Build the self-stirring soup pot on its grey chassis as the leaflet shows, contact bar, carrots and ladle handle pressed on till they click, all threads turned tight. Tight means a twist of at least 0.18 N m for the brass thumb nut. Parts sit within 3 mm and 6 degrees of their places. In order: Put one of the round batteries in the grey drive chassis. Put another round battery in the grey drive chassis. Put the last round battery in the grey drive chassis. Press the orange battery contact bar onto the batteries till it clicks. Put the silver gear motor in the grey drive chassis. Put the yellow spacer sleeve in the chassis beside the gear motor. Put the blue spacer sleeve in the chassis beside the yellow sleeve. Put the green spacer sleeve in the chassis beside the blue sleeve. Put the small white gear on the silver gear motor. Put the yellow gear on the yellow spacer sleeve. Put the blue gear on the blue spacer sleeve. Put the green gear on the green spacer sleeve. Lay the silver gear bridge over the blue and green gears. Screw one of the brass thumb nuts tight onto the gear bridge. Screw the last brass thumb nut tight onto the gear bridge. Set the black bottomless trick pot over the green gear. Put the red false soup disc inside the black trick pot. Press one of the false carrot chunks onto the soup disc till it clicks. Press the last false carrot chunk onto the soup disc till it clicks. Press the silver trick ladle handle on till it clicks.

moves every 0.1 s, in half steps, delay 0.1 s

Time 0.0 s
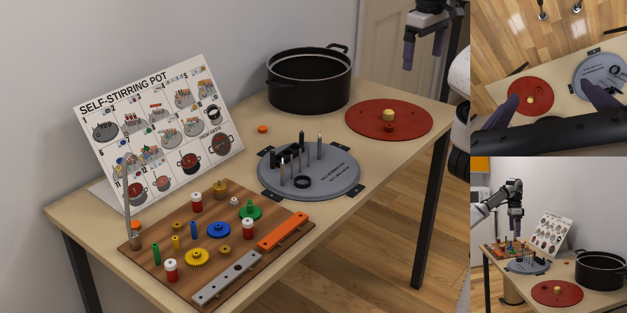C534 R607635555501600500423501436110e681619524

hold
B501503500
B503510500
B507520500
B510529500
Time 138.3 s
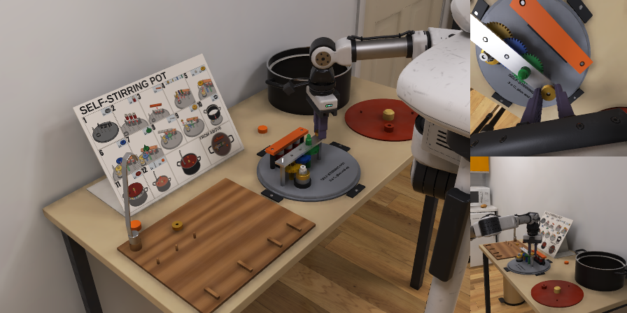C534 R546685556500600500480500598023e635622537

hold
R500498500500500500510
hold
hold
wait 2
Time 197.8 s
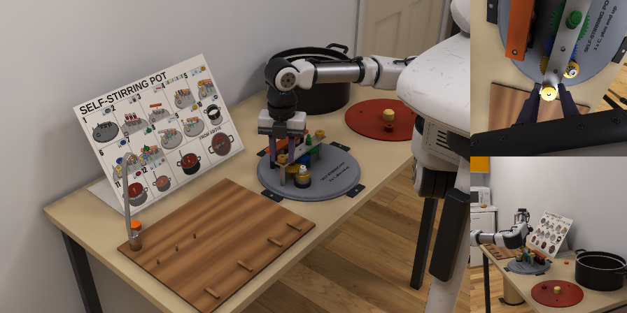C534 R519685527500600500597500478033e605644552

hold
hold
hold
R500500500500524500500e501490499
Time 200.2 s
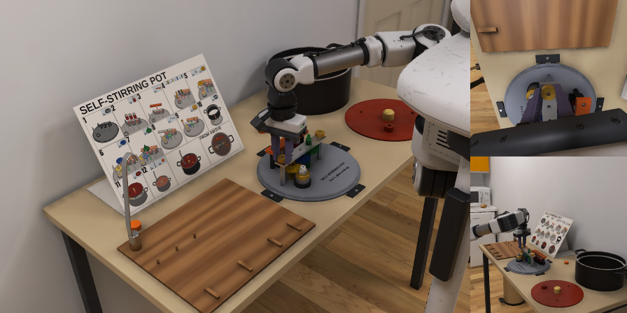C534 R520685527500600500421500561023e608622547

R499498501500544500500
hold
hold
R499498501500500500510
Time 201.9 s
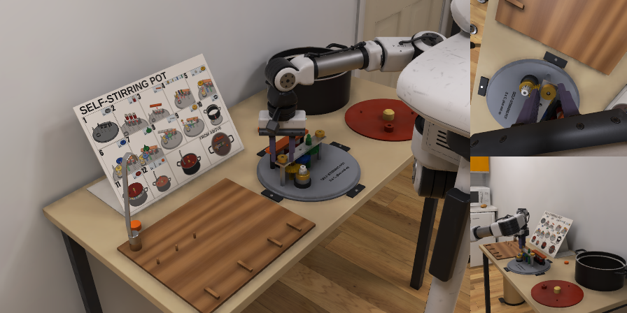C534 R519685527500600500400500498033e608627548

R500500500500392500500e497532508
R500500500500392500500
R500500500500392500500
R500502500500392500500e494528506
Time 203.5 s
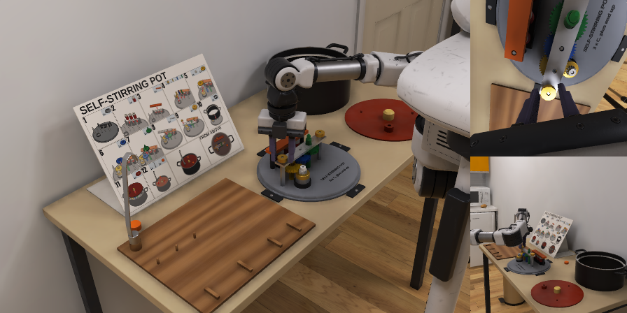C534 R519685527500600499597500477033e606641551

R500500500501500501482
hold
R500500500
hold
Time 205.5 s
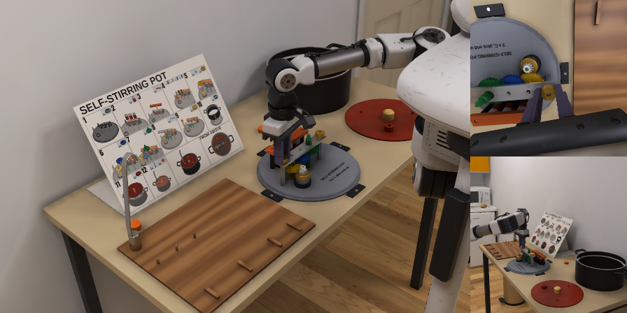C534 R520686526500600501436500424023e608624547

R499498501499602501500e497502500
R499498501499594501500e499506501
R499498501500586500500
R499498501500578500500
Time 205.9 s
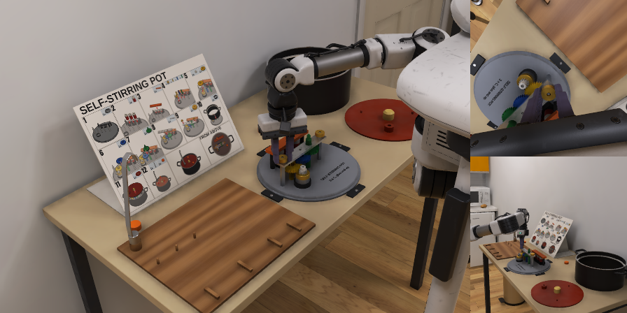C534 R520686526500600500402500482023e608624547

R499498501500572500500e501510504
R499498501500564500500
R500498500500554500500
R500498500500532500500
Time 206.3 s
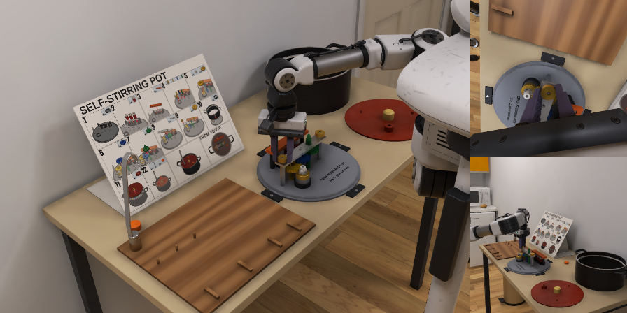C534 R520685527500600500404500529025e608625548

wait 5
R499496501
hold
hold
R499496501500502500510
R499496501501502501508
hold
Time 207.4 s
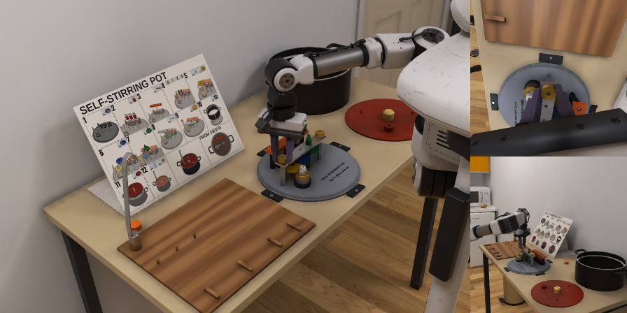C534 R520685527501600500407501538025e608624547

hold
R500498500
hold
hold
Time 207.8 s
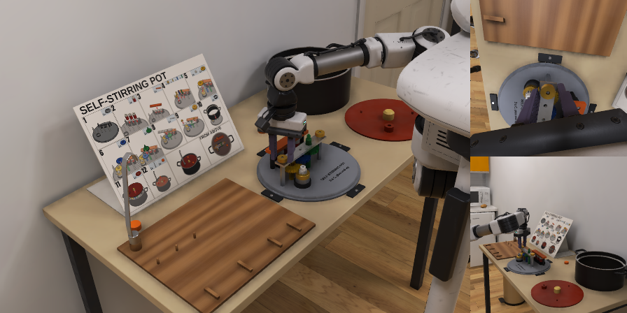C534 R519685527500600501408500538033e608624547

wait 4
R500502500
hold
hold
hold
R501486501499498499503
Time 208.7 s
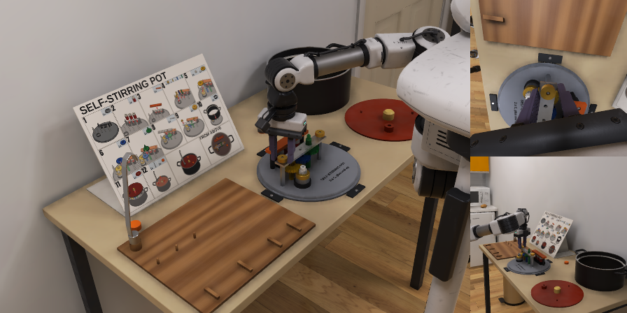C534 R519685527500600501408500538033e608624547

R504474507499494499500
R509470523500486500500
R514476537500478500500
R518476549500468500500
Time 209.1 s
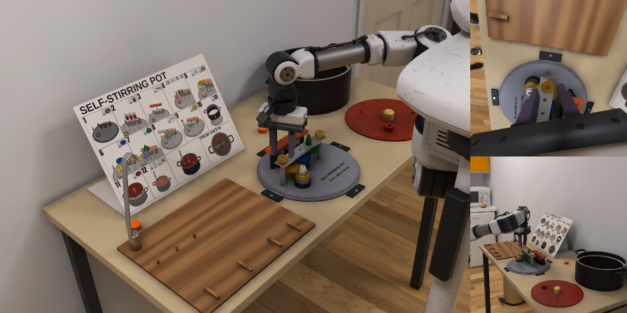C534 R520681529500600500406500534036e609623547

R521476558500462500500
R523478562500460500500
R524482564500460500500
R524486564500460500500
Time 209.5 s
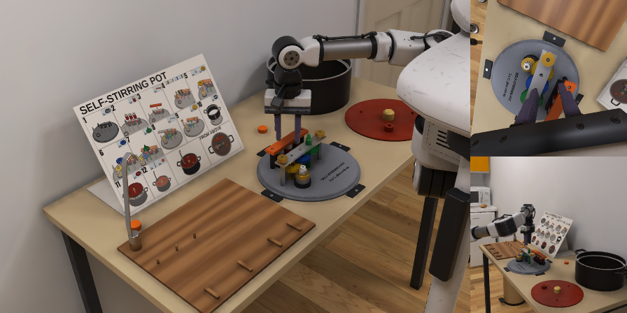C534 R524676540500600500400500509036e614627547

R524490566501460501500e523512497
R524494566501460501500
R524496566501460499500
R524498566501458499500
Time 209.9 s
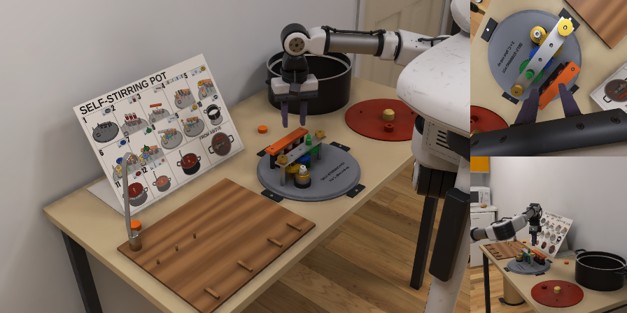C534 R529674553499600500402499481036e619630547

R524500566501458499500
R524498566500460500500
R526498565500460500500e507504499
R526500565501460501500e510482493
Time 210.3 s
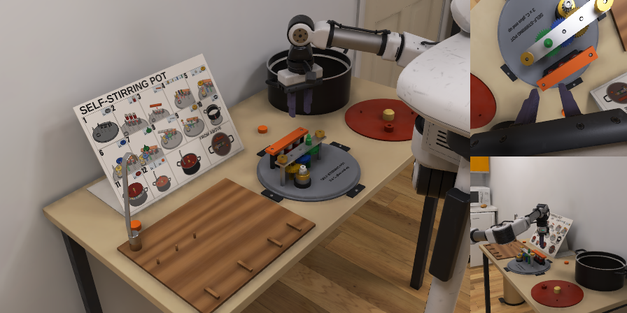C534 R534673567500600500412500453036e620634547

R524498566503460500500e503478494
R524498566501460499500e499492499
R524498566500458500500e494506503
R526500568500458500500e493510504
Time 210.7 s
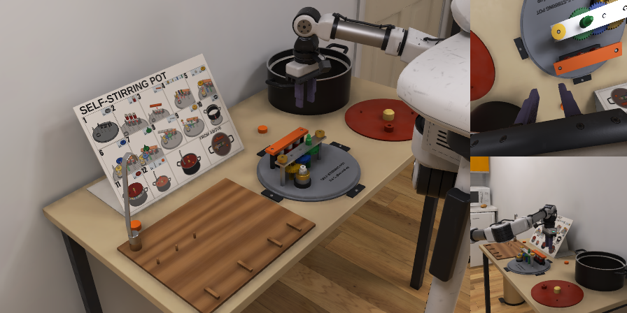C534 R539673581500600500429500430036e621632546

R524498566501460501500e489508506
R524498566503460500500e486504506
R524500566501460499500e483504506
R526500565500458500500
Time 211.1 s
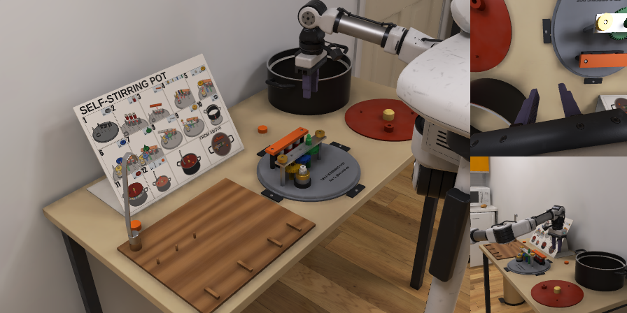C534 R544673595499600500452500412036e619634547

R526500565500458500500
R524498566501460501500
R524498566503460500500
R524498566503460500500
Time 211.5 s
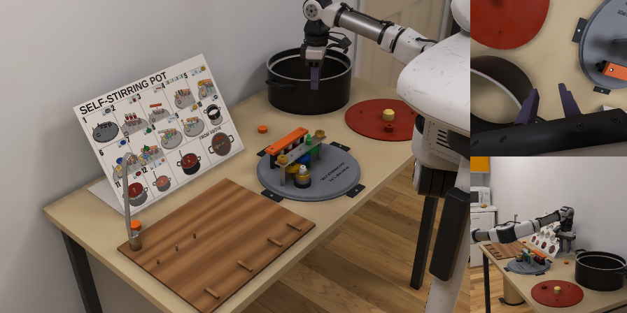C534 R549672608499600499479499402036e614635549

R524498564501460499500
R521498558501464499500
R517500551501470499500
R511506534501480501500
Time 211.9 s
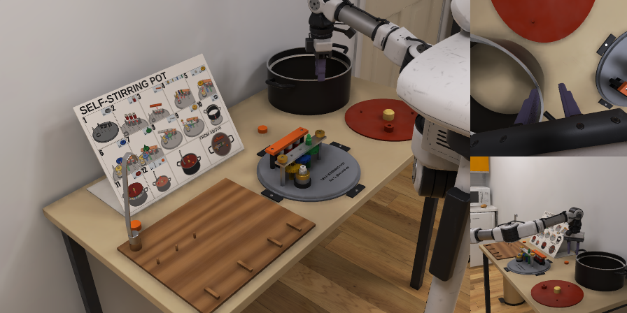C534 R554672622500600499507499400036e605635551

R506512517501488501500
R504510507
R500504503501498499500
hold
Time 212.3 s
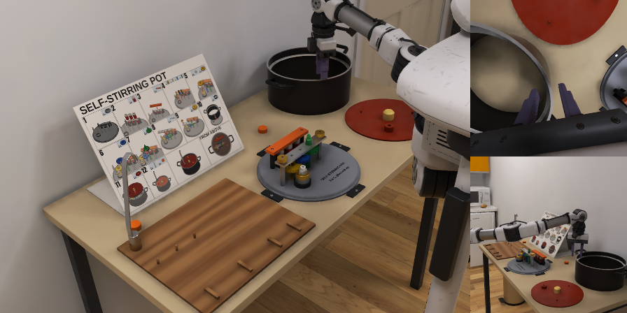C534 R555674626499600499517500402036e602636551

hold
R499510501
R497522503e504506499
R499542501e510514501
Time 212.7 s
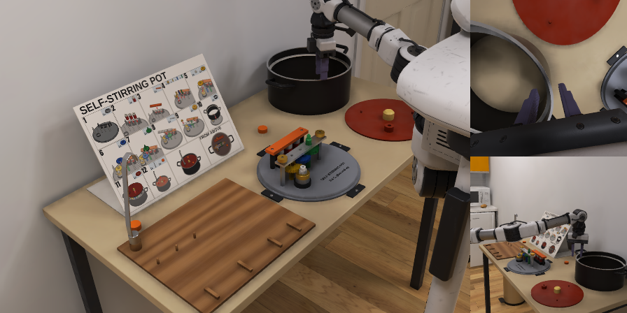C534 R555674626500600500518500402036e601636551

R500556500
R500568500
R500566500
R500552500
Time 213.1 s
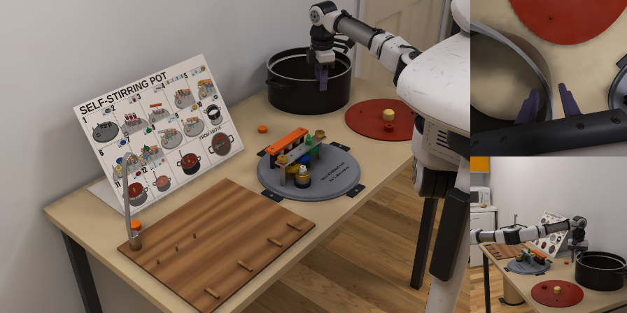C534 R555685627500600500517500402036e604641552

R500532500
R500514500
R500504500
hold
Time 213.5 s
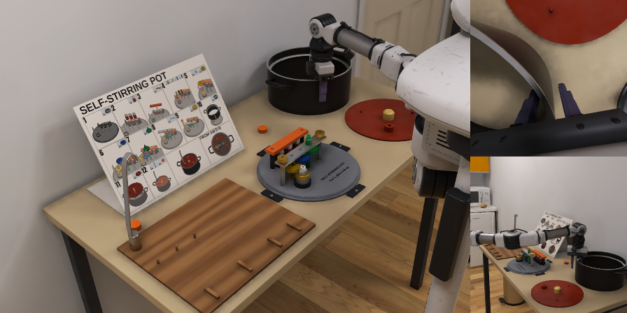C534 R555693627500600500517500402036e605645552

R500500500500500500464
hold
hold
hold
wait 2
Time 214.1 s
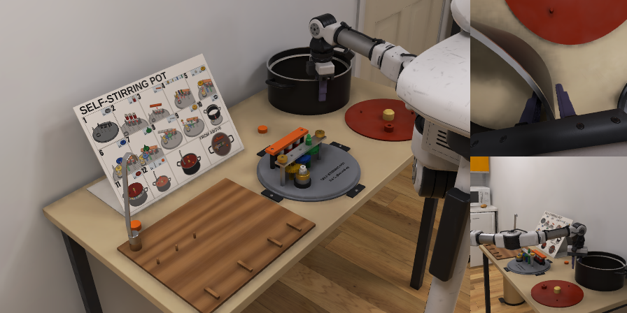C534 R555693627500600500517500402019e605646552

hold
R500500500
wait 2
R500486500
R500470494
R497454475e523472494
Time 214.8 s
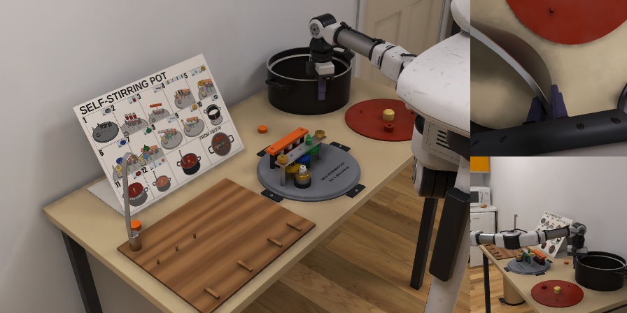C534 R555692627500600500518500402011e605645552

R493446451506502500500
R489440424
R487442402
R486446393504500501500e575476476
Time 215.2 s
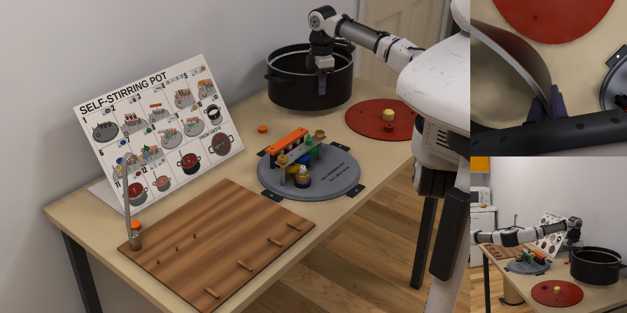C534 R554683617501600498516498401011e612640550

R487448391e565470474
R486448390e559452469
R486448390504500501500e551446469
R487450388e542454472
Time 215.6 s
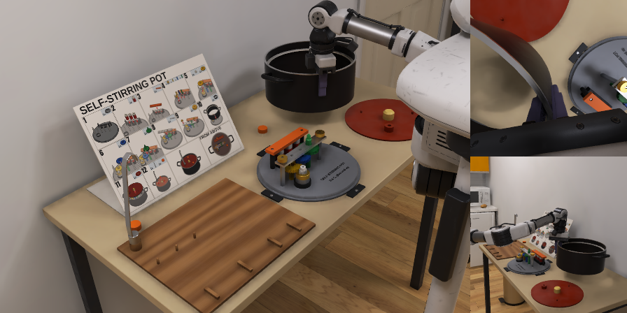C534 R551674595501600498516498401011e625634546

R487452388504502501500e537466474
R486458387e530470476
R484462385e525470477
R484470383e520472480
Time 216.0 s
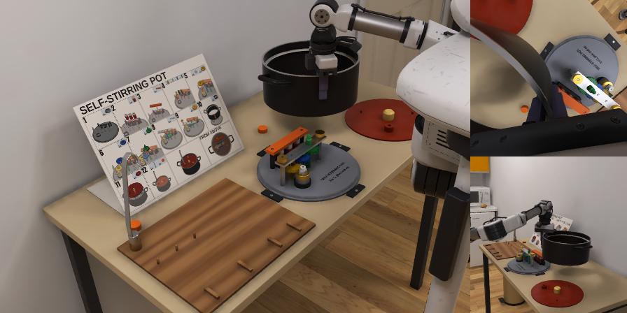C534 R549665572500600498515498401011e631627541

R486478381504500501500e517476483
R486488381e513476484
R484492380e504480490
R484494380504500501500e493490499
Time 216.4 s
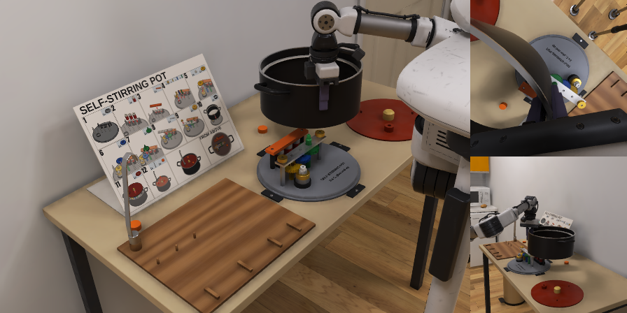C534 R546662547500600498514498401011e634622538

R486496381e489486500
R486502387e483478500
R487510400e479474499
R490518431504502501500
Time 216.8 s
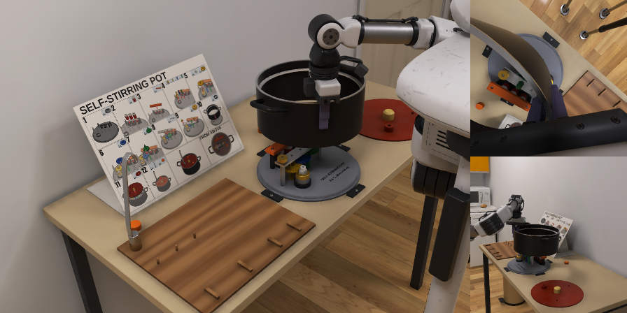C534 R543662523500600498514498401011e632619538

R494520463
R499512487
hold
hold
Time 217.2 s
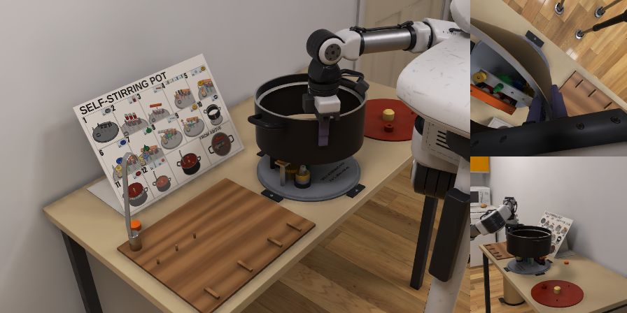C534 R542666514500600497513497401011e629618538

R501496501508500500500
hold
R500496500510500501500
hold
